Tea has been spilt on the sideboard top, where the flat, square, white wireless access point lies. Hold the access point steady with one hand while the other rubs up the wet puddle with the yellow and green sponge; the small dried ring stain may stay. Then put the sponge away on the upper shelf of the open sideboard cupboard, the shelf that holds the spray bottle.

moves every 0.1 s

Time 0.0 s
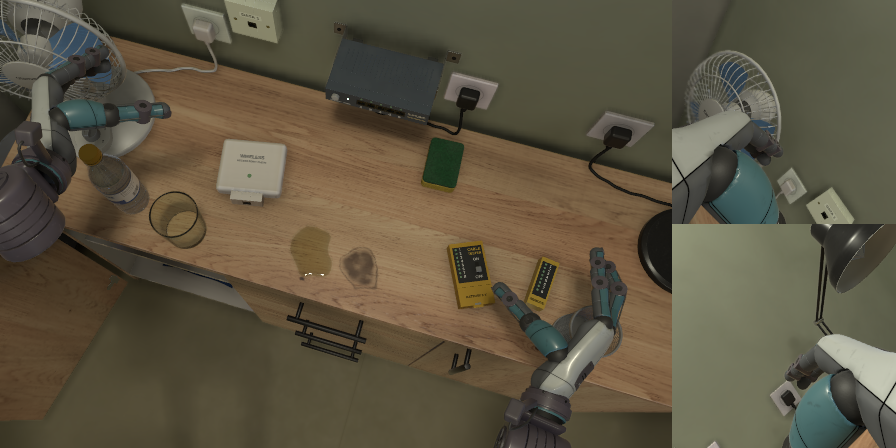C572 R573706300481528594593473526119t521486652i530630654m506630655e529786171 L423675362568542561571485431119t521514652i530370654m506370654e304699314

hold
R500498500 L500498500e505508501
R500492500e499496504 L500492499e515522503
R500485500e498491506 L500485499e524529503
R500479500e498485507 L500479500e528526502
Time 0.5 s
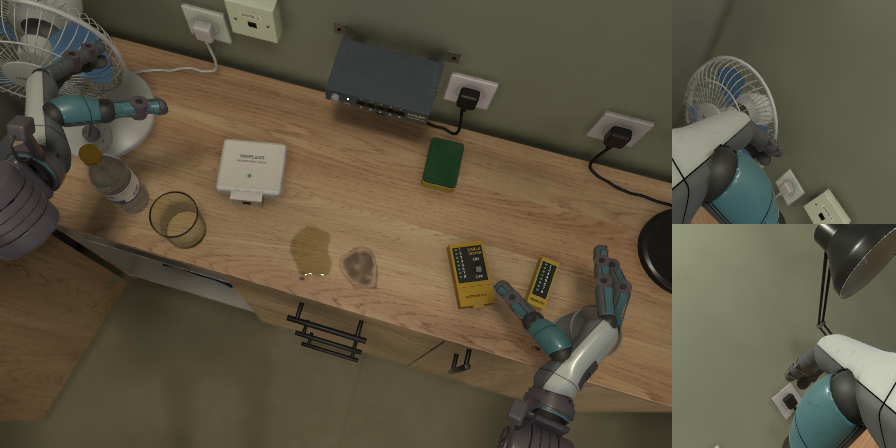C572 R573702300481528594593473526119t521486652i530630654m506630655e529785172 L423671361568542560571485431119t521514652i530370654m506370654e309705315

R500474499e500481507 L500474500e530520500
R500471499501500500500e502479508 L501471499e532514500
R500472500e502480508 L501473500e529509499
R500475500e501480506 L501476501e524503498
R500477500e500481505 L500478501e520500497
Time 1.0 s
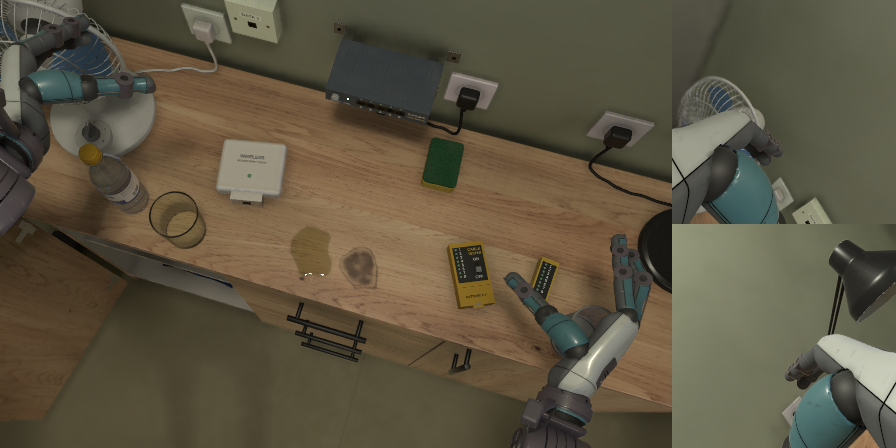C572 R573688300481527594593473526119t521486652i530630654m506630655e530774176 L423657361568542560571485431119t521514652i530370654m506370654e324711314

R500479500e498482504 L500479500e517498496
R500478500e499481505 L500478499501500500500e519498496
R500478500e499481505 L501478500e520498495
R500479500e498481505 L501479500e520497495
R500480500e497481505 L501479500e521497494
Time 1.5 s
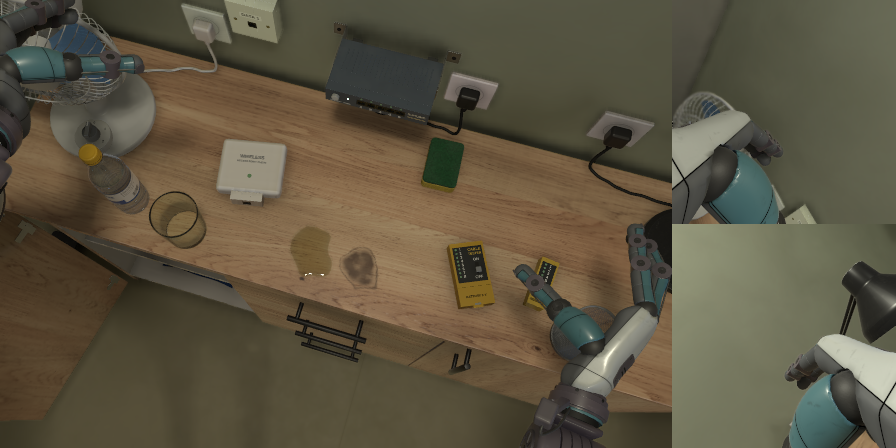C572 R573677300481527594593473526119t521486652i530630654m506630655e529765178 L423646361568541561570486431119t521514652i530370654m506370654e333709312

R500479500e498481505 L500479500e524498493
R500479500e498481505 L500479500e528500492
R500482500e496482504 L500483501e531503489
R500488500499500500500e491484502 L501489501e530507485
Re492491502 L501497501499499500500e532514486
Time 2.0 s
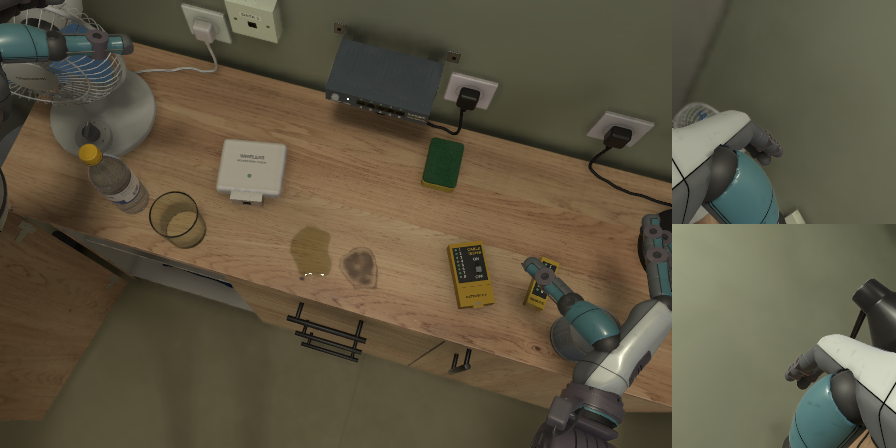C572 R573669300481528594593473526119t521486652i530630654m506630655e527756180 L423637361568542560570486430119t521514652i530370654m506370654e347710307

R500500501 L500501501e524513491
hold
hold
hold
hold
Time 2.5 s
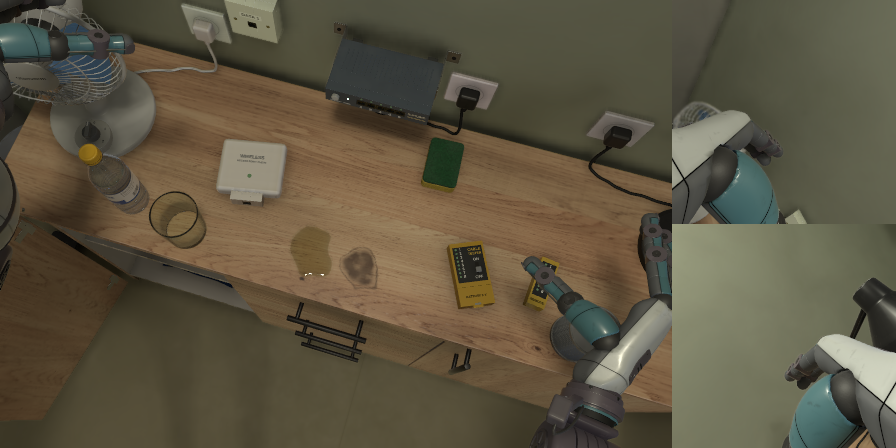C572 R573669300481528594593473526119t521486652i530630654m506630655e526755181 L423638362568542561571485431119t521514652i530370654m506370654e353714305

R499501501500498498500 L502504500500501501500t500499500i500501500e493500500
R498503503500496495500t500501500 L504510501500503503500t500495501i500503501m500502500e486500499
R497507505499494492500i500499500m500499500 L506518501499505506500t500499500m500501500e485503497
R495508507499492489500 L507523501498506507500t500498501i500504501m500505500e488507494
R494511509500489486500m500499500 L509527502498507508500t500497501i500504500m500505500e489509492
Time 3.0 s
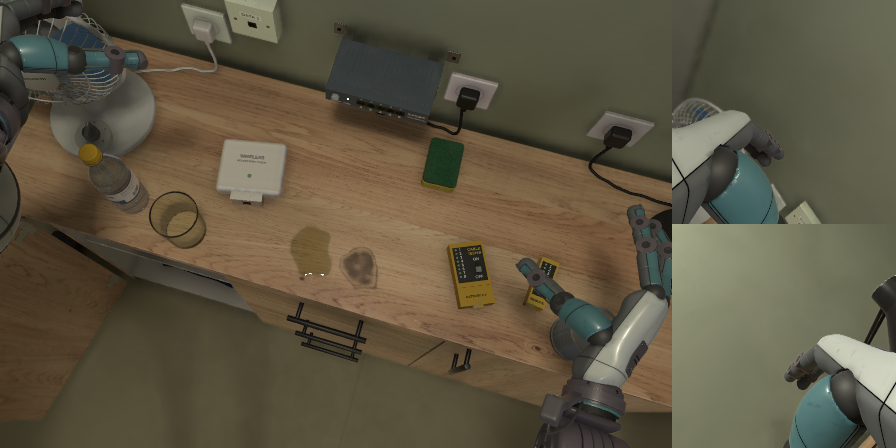C572 R571672302477532592587464534119t521488652i530628654m506630654e528753175 L425645362568547556568489427118t522511652i530374655m506372654e348715304

R494512511500487485500t500501501i500499501m500498500 L511529502498508509500t500495501i500504500m500505500e488510492
R494514511499487484500t500501500i500500501m500499500 L511530502498508509500t500496501m500501500e489509493
R493513511499487484500t500501501i500499501m500499500 L511531502498508509500t500493501i500503501m500502500e489508493
R492513511500487484500 L510531502498508509500t500500499i500501500e489507493
R493513511500487484500t500501501m500499500 L510530502498508509500t500498499i500504500m500505500e490506493
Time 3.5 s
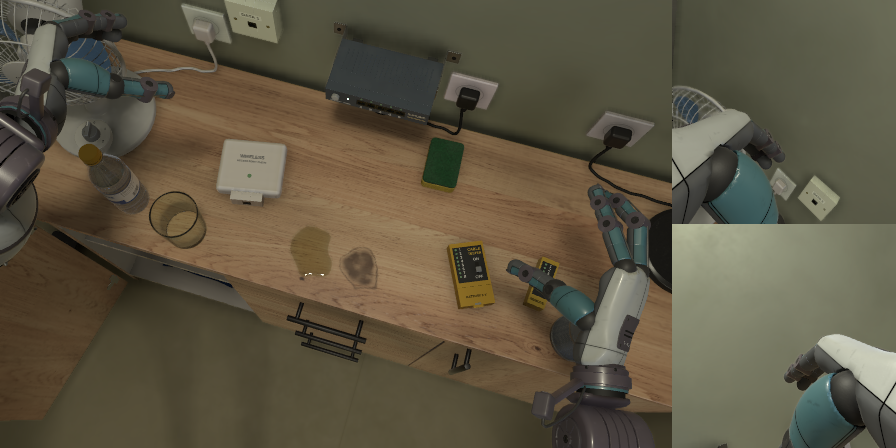C572 R567679307468541585564443551119t521488652i530627654m506628654e537743162 L430661363566560546559497419105t522503654i530379655m506377654e342719300

R493513511499487484500m500499500 L510530502498508509500t500498499m500505500e491506494
R493513512499487484500t500501500i500499500m500498500 L510530502498507509500t500495500i500503500m500505500e492505495
R492513512499487484500t500501500 L511531502498507509500t500494500i500503500m500505500e492504495
R493513512500487484500i500499500 L510530502498508509500t499494500i500503500m500505500
R492513512499487484500 L510531502498508509500t499495500i500503500m500505500
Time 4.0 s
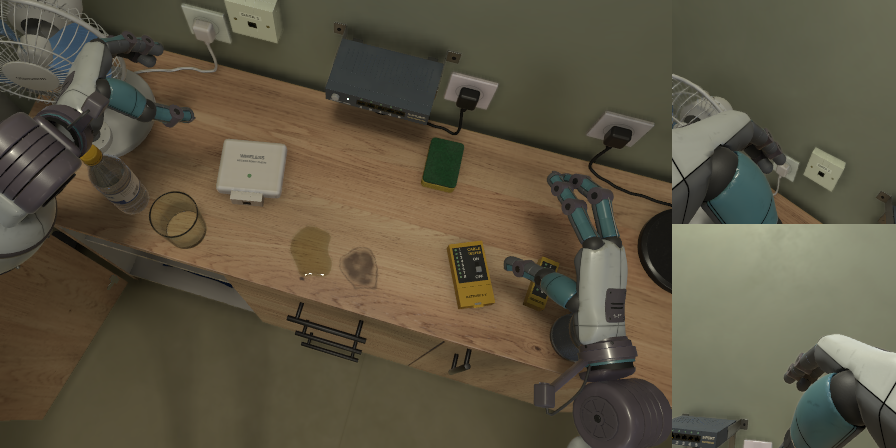C572 R563687313463553576530429564116t522490653i530626654m506626654e547733160 L436678363560573534546504411091t521497653i530385655m506386654e338722297

R493513512499487484500i500499500 L510531502498508509500t500495500i500504500m500505500
R493513512499487484500t500501501m500499500 L511531502498507508500t500495500m500505500
R493513512499487484500m500498500 L510531502498507508500t500495500i500504500m500505500e495502497
R492513512499487484500t500503501i500498501m500499500 L510532501498506507500t500495500i500506500m500505500e495503497
R493512512499487484500t499500500i500499500m500499500 L509531501498505506500t500496500i500504500m500505500e496504496
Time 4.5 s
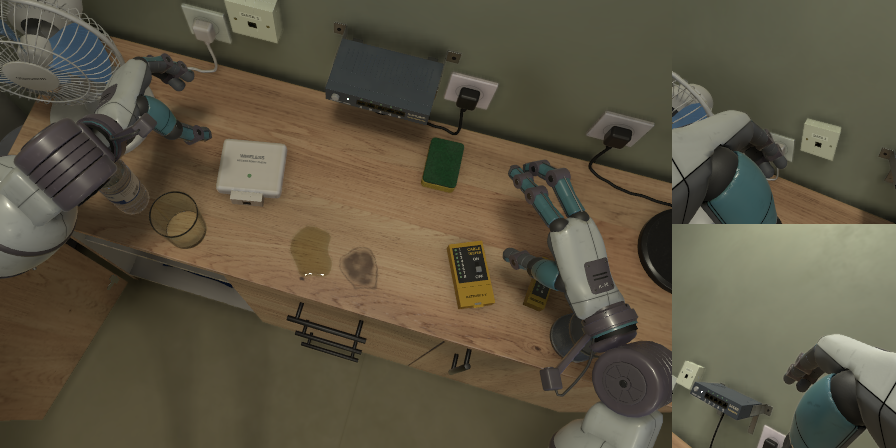C572 R559694319463565567494427568112t521493654i530624655m506625654e553730169 L441695364552582525535506407076t521489653i529392655m506394654e336723296

R493514512499487484500t499500500i500498500m500499500 L508531501499504505500t500496500i500506500m500505500
R493513512499487484500t500503501i500497500m500498500 L509531502499504505500t500496500m500505500
R493514512499487484500t501500500i500501500m500499500 L509532502499504505500t500496500i500504500m500505500
R493512513499487484500t501502500i500499500m500498500 L509532501499505505500t500496500i500505500m500505500
R493513513499487484500t500497499i500501500m500499500 L508532501499505505500t500496500m500505500e497504496
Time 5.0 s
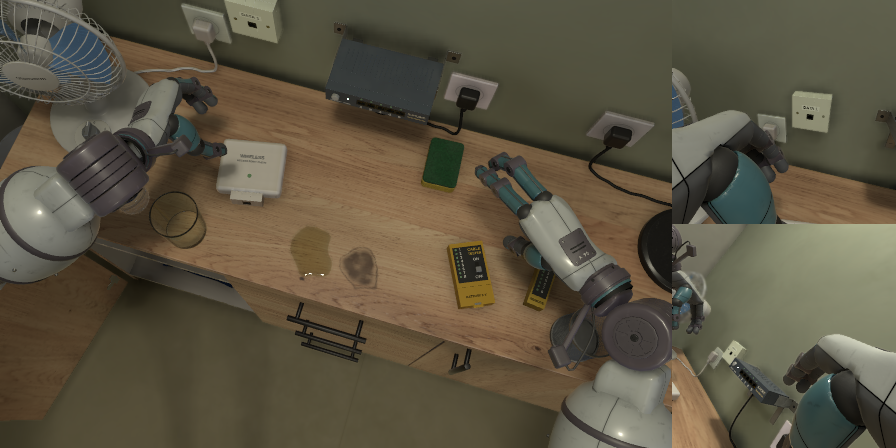C572 R556702325469576558459435564108t522494654i530622655m506623654e560724179 L445711364546587520527508404062t521483653i529399655m506402654e335727292

R492513513499488484500t500501499i500499499m500498500 L509531501499505505500t500496500i500505500m500505500e498503497
R491518516499488484500t500503500i500498500m500498500 L509532501499504505500t500496500i500505500m500505500e500503497
R490523520499487484500t500501500i500499500 L509532501499504505500t500496500i500505500m500505500
R489526523499487484500t500501500i500499500 L508531502499504505500t500496500i500506500m500505500
R489527525499487484500t500501500i500498500m500498500 L507529502499504505500t500496500i500506500m500504500
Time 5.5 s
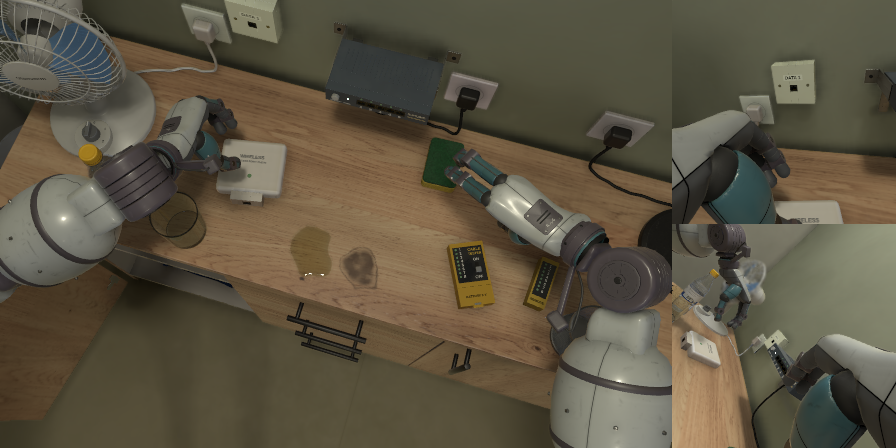C572 R552713334480584551430452552105t522495653i530620655m506621654e567716190 L449727365539591515519508402048t521478653i529408655m506410654e335729291

R488527525499488484500t500502500i500499500m500499500 L505523501499503504500t500496500i500505500
R489527525500488484500t500507501i500496501m500497500 L504516500499502502500t500496500
R489528525500488484500t500502500i500499500m500498500 L503508500t500499500i500502500
R490528526499487484500t500503500i500497500 L501503500500501500500t500495499i500505499m500503499
R490528526499487483500t499498499i500501499m500499500 Lt500498500i501500500m499500500
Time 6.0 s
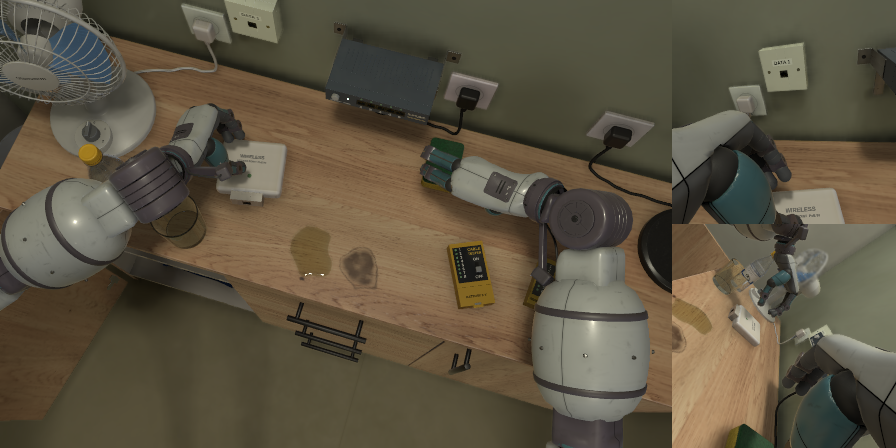C572 R547727347494589546409476535097t522500654i530616655m506618654e569712207 L451733365536592513516508402038t521472653i529414654m506413654e336731290

R491527526499488484500i500501500
R491525524500489485500t500504500i500498500m500497500 Li500498500
R493522521500490487500t500502500i500498500m500498500
R495517515500492490500t500503500
R496512510500495493500t500499500
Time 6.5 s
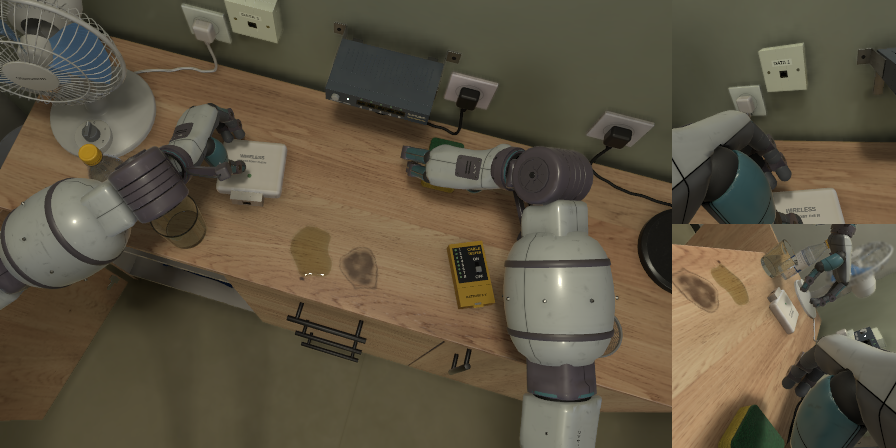C572 R545739357506589545402498518094t521502653i530615655m506616654e565712223 L451733365536592513516508402040t521472653i530412654m505412654e336731290

R498506505
Rt500499500
R500499500500500500500
hold
R500500500
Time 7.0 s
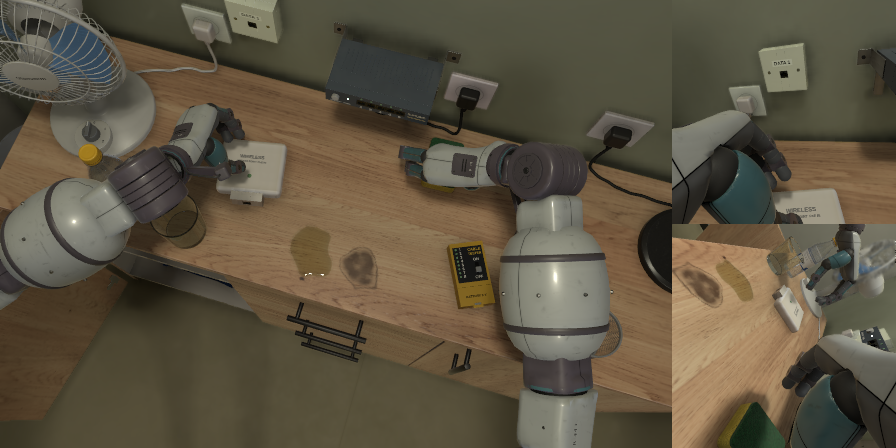C572 R544739358508589545401500517095t521500653i530615655m506616654e565712225 L451733365536592513516508402040t521472653i530412654m505412654e336731290

R500504502
R502510505
R504518510
R506526515
R506527516
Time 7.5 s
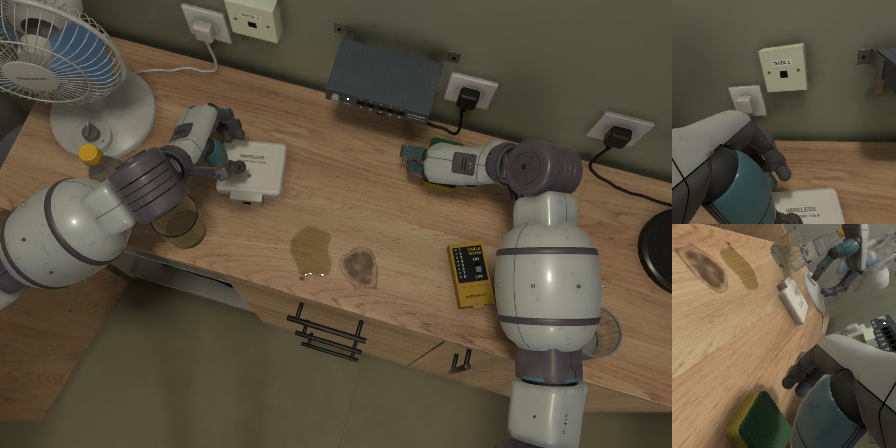C572 R546748363507589545401499517095t521500653i530615655m506616654e562714228 L451733365536592513516508402040t521472653i530412654m505412654e336731290

R504522513
R503514508
R501506503500501500500
hold
hold
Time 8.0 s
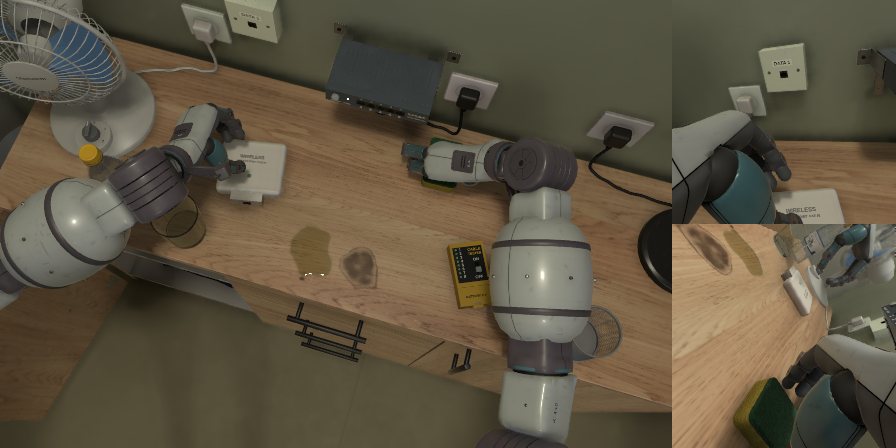C572 R547752366508589545402499518095t521500653i530615655m506616654e559717231 L451733365536592513516508402040t521472653i530412654m505412654e336731290

hold
hold
R500502500
R500505500
R500507500
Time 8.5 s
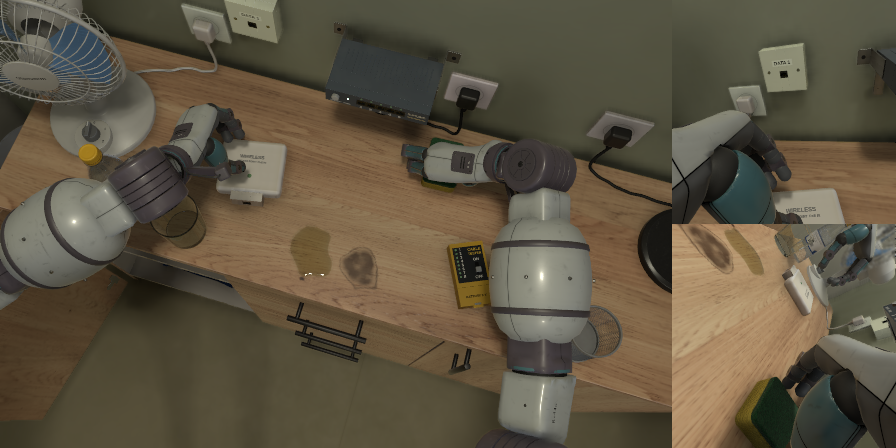C572 R547753366508589545402499518095t521500653i530615655m506616654e559717231 L451733365536592513516508402040t521472653i530412654m505412654e336731290

R500507500
R500506500
R500506500
R500506500
R500506500
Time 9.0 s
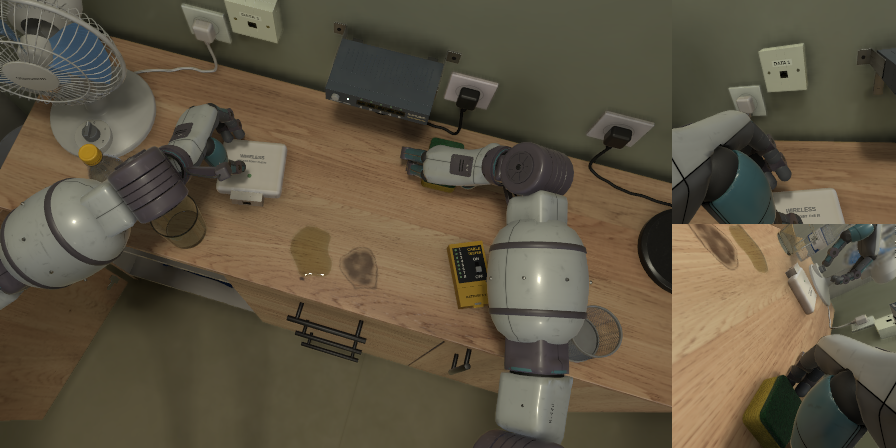C572 R547756366507589545402499518095t521500653i529616655m506616654e559718231 L451733365536592513516508402040t521472653i530412654m505412654e336731290

R500500500
hold
Ri501499500
hold
hold
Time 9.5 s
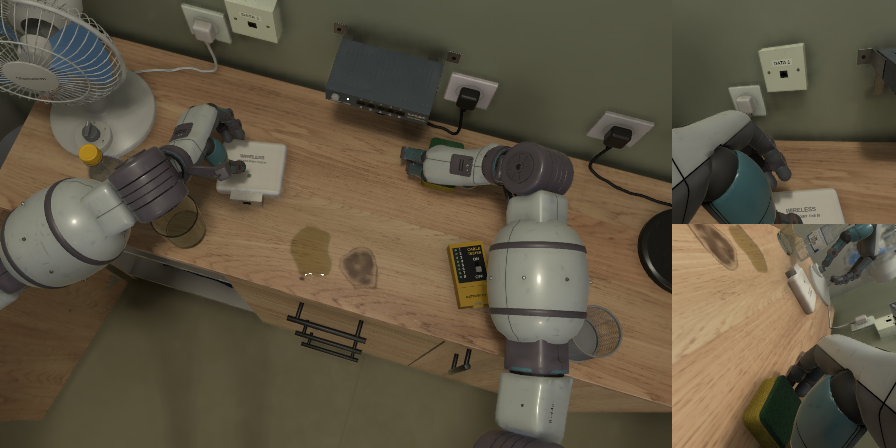C572 R547756366507589545402499518095t521500653i530615654m506616654e559718231 L451733365536592513516508402040t521472653i530412654m505412654e336731290

hold
R501497500t500502500i500497500m500497500
R500494500t500503500m500499500
R500494500t500512501i500492501m500496500
Rt501523500i500485501m500492500
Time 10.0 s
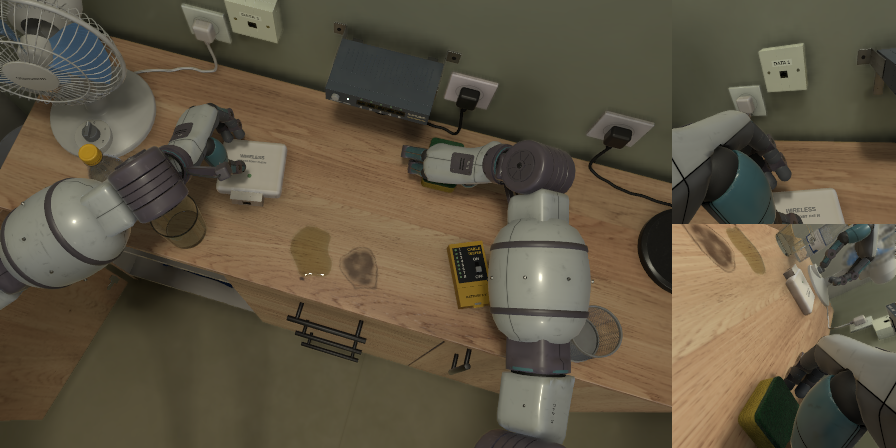C572 R547754366508589545402499518082t521508654i530609655m506613654e559717231 L451733365536592513516508402040t521472653i530412654m505412654e336731290

Rt500500499i500498500m500497500
Rt500496499i500500499m500497500
Rt499496499i500499499m500495500
Rt500505500i500492500m500491500
Rt500509500i500490500m500490500
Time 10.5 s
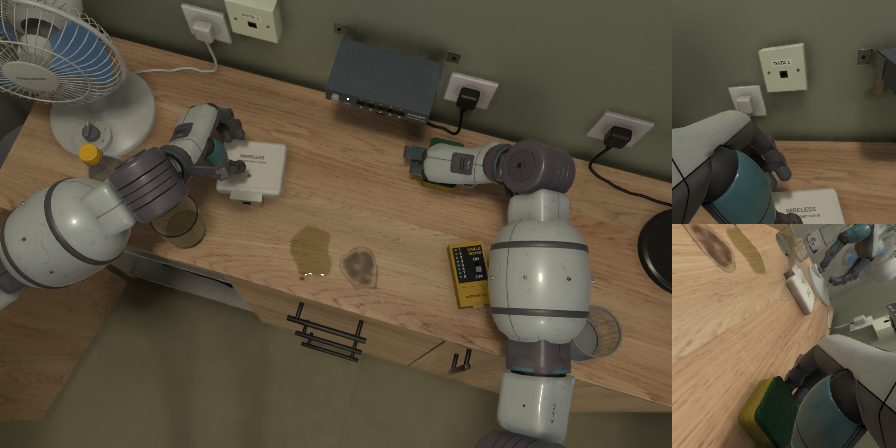C572 R547754366508589545402499518067t521513653i530600655m506602654e559717231 L451733365536592513516508402040t521472653i530412654m505412654e336731290

Rt500510500i500489500m500489500
Rt500511500i500495500m500489500
Rt500510500i500495500m500495500
Rt500498500i500495500m500495500
Rt501500500i500498500m500499500
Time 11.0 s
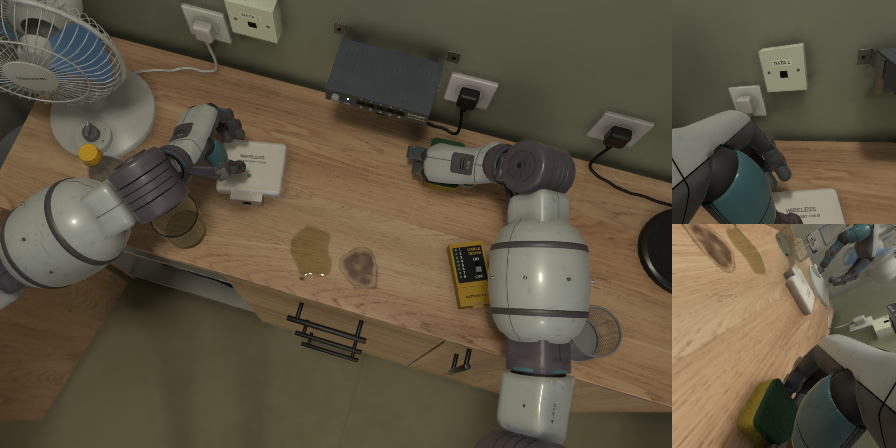C572 R547754366508589545402499518054t521518653i530593655m506592655e559717231 L451733365536592513516508402040t521472653i530412654m505412654e336731290

Rt501512499i500492499m500495499
Rt502526496i500486497m500493498
Rt502531493i500481496m500490497
Rt502525494i500484496m500490498
Rt501515497i500489498
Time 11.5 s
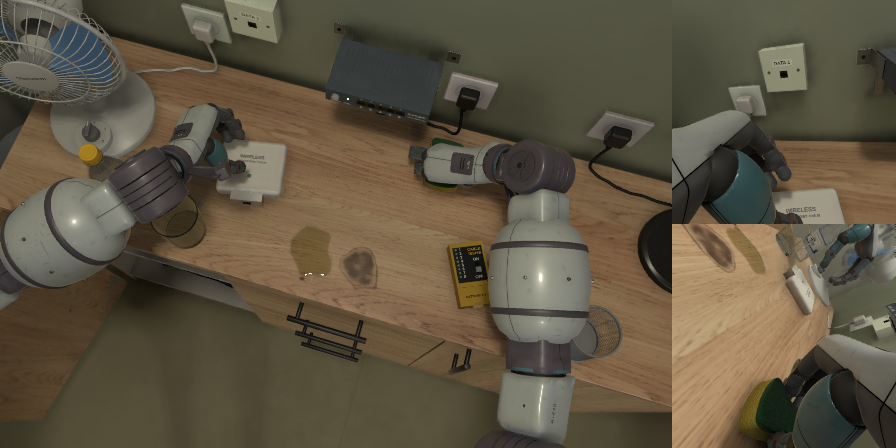C572 R547754366508589545402499518029t521535651i530583653m506585653e559717231 L451733365536592513516508402040t521472653i530412654m505412654e336731290

Rt501506499i500494499m500495500
Rt501503500i500496500m500497500
Rt501502500i500497500m500497500
Rt501502500i500497500
Rt500502500i500497500m500497500
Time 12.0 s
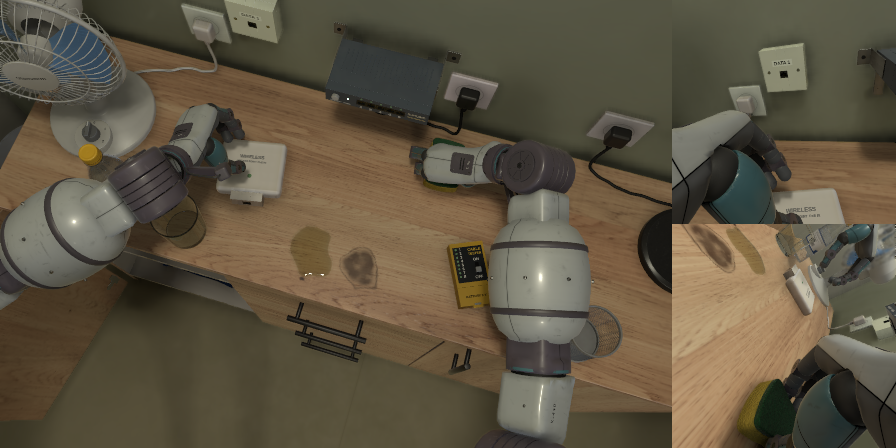C572 R547754366508589545402499518035t521529653i530585655m506584654e559717231 L451733365536592513516508402040t521472653i530412654m505412654e336731290

Rt500502500i500497500m500498500
Rt500503500i500497500
Rt500503500
Ri500497499
R499497499 L501501500
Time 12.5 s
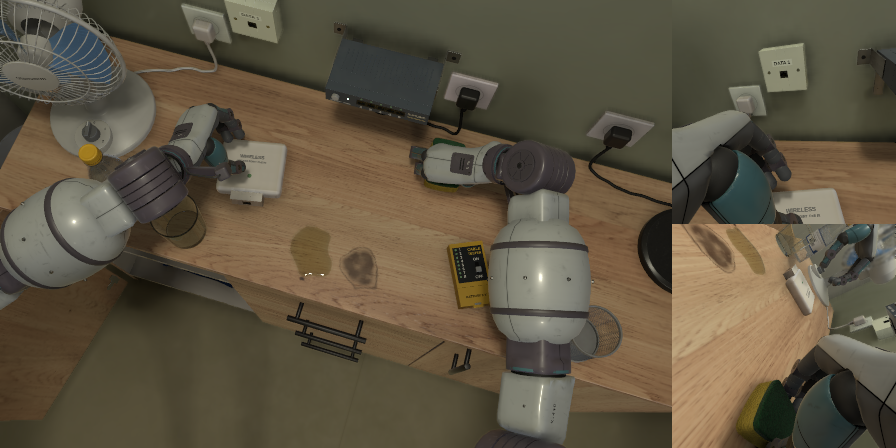C572 R547754365508589545402499518040t521525654i530587655m506584655e559717231 L451733365536592513516508402040t521472653i530412654m505412654e336731290

R496491496500501500500 L501503500500501500500
R491484492t501505499 L501506500
R487480488500502500500 L501509500500502500500
R482481483500502500500i500497500 L502511501500502499500
R478486478500503500500 L503513501500502499500
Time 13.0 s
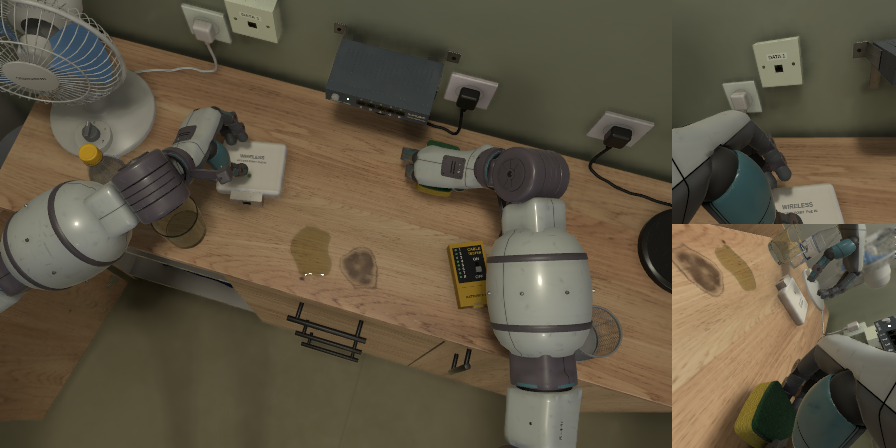C572 R542747361509589545402500520041t521524654i530587655m506584655e562716225 L451736365537592512514508401040t521472653i530412654m505412654e336732288

R471493472500503500500 L504515501501503499500
R466499467500503500500 L504515501501503499500
R462504463500503500500 L502514501500503499500
R461505462500504501500 L502511500500502499500
R461505462500504501500 L502509500500502500500e497500499
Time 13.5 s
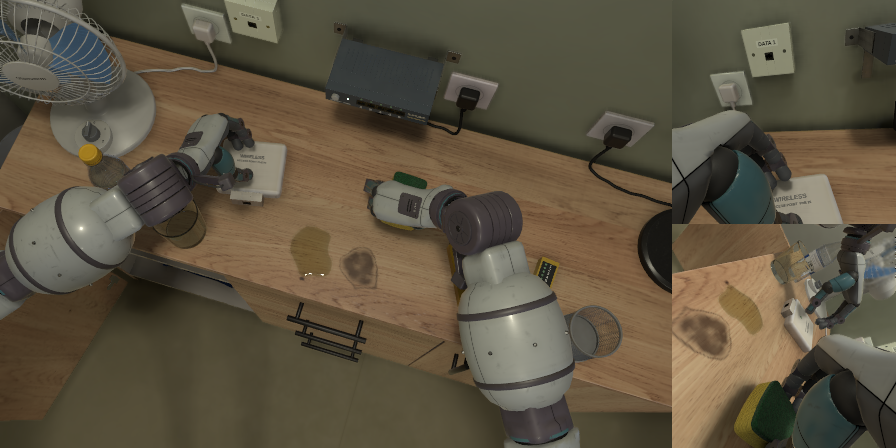C572 R523747343513589545404500528041t521524654i530587655m506584655e566716209 L453744365539592511509508401040t521472653i530412654m505412654e335734286

R461505463499503501500 L502507500
R464504465499503500500 L501504501
R467504469500503500500
R474503475500502501500
R481502482500501501500 L500500500
